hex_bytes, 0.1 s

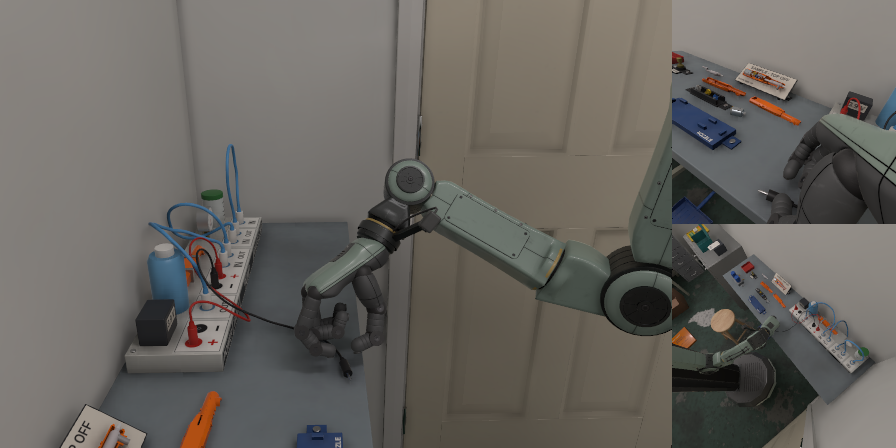R 8 444 621, 8 91 -41, -97 -2 -23, 9, tips 22 36 129, 23 77 131, 8 52 90, -14 49 80. Base. Camera 467, 0 37 93, 100 0 0

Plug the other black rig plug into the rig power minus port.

7E280784D7FC80384AEB4800800800800800800800800800800800800800800800
